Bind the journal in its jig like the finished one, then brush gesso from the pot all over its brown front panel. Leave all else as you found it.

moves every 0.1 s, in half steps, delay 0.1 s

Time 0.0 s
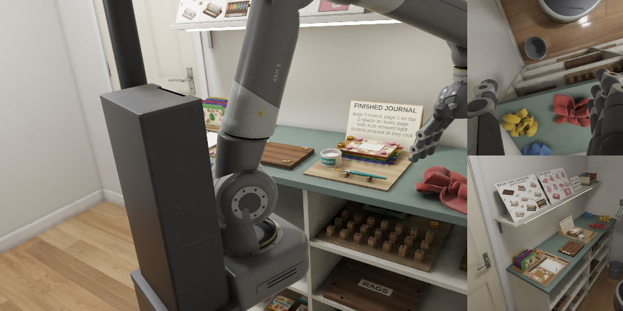C522 R618602454500600500445500584152t500408676i530590678m500590678r470590678e527500434

hold
R500506500
R500520500e500518500
R500536500e500536500
R500546500e500544500
R500546500e502542501
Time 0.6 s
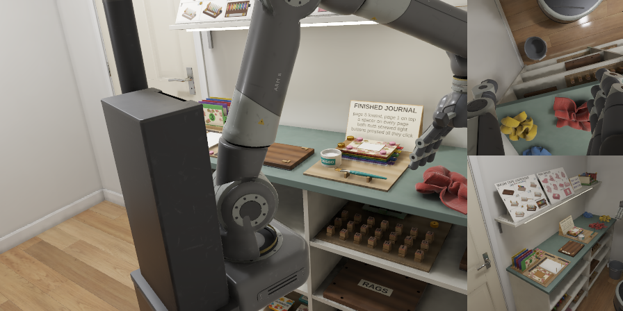C522 R618608454500600500445500584152t500408676i530590678m500590678r470590678e527504434

R500542500e500540500
R500528500e496538499
R500512500e496524499
hold
hold
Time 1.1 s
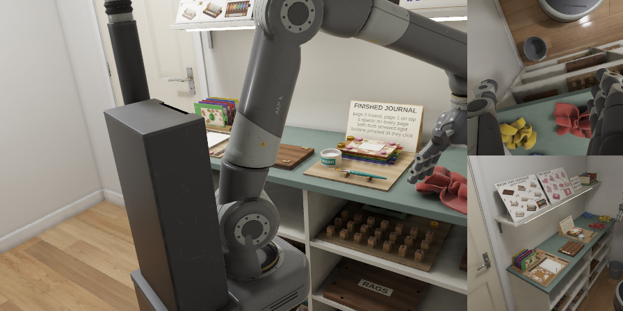C522 R619615454500600500445500584152t500408676i530590678m500590678r470590678e527515434

hold
hold
R484494516500498500500
R467488533
R450478553500496500500
R436474569500494500500
